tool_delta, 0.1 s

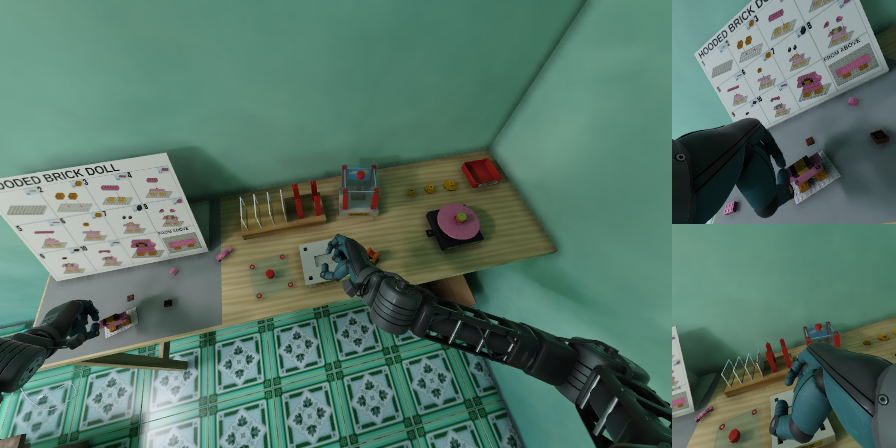R -28 594 246, -73 67 15, 21 0 98, 13, tips 18 27 106, 18 67 108, 7 43 74, -10 40 66. L -588 705 123, 0 100 0, 47 0 -88, 0, tips 18 -37 105, 19 -56 107, 6 -44 67, -10 -42 59. Base. Head -13 60. Camera 1515, 0 87 50, 100 0 0

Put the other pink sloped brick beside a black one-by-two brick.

R499500500500500500501t500499500m500500500r500500500 L511495491500500507505t499504501i499495501m500501503r500502505 B500500500
